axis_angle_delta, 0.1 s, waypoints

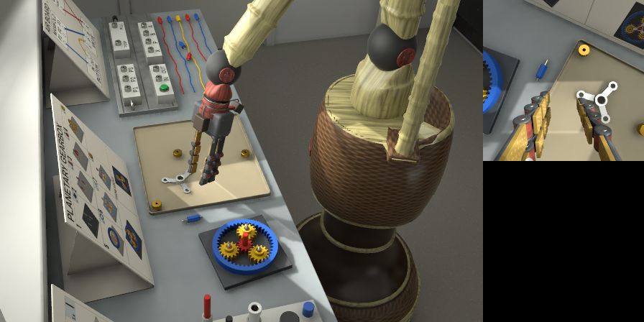R 477 330 94, 15 23 -96, 81 -58 -1, 41. Base. Camera 265 1357 1085, 8 -73 -67, -99 -14 4

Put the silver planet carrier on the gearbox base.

position: 5.4 -3.6 -1.8; rotation: -0.01 -0.02 -1.00 17.0
base: 0.0 -0.1 0.0
